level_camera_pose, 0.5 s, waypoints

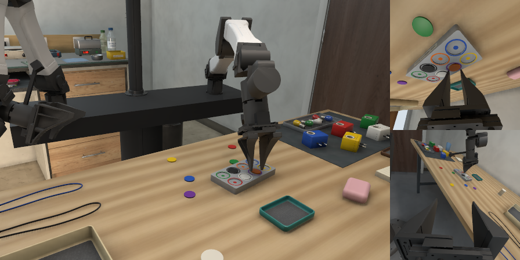R -295 253 733, 96 26 -7, 0 -26 -96, 75. L 157 334 638, 11 87 -48, 99 -7 11, 23. Camera 1168, 1 36 93, 100 -4 0
R426563433596526493500474404075 L539584409511587452599493511023

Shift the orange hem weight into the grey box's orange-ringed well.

L539582410511588454599493511023
